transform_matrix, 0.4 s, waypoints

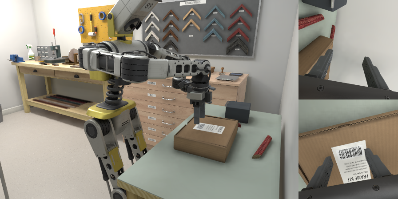R 470 -48 93, 4 1 -100, -2 100 1, 64. L 455 159 138, 96 -24 -17, 18 1 98, 60. Base. Camera 711 -847 417, -50 82 -29, 86 52 -1
right matrix: -0.999 -0.023 0.039 0.470 -0.022 1.000 0.012 -0.048 -0.039 0.011 -0.999 0.093; gripper: 0.064
left matrix: 0.235 0.181 0.955 0.455 0.971 0.007 -0.240 0.159 -0.050 0.983 -0.174 0.138; gripper: 0.060
base: 0.000 0.000 0.000

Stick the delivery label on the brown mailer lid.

right matrix: -0.999 -0.022 0.037 0.452 -0.022 1.000 0.009 -0.112 -0.037 0.008 -0.999 0.144; gripper: 0.070
left matrix: 0.235 0.181 0.955 0.455 0.971 0.006 -0.240 0.159 -0.049 0.984 -0.174 0.138
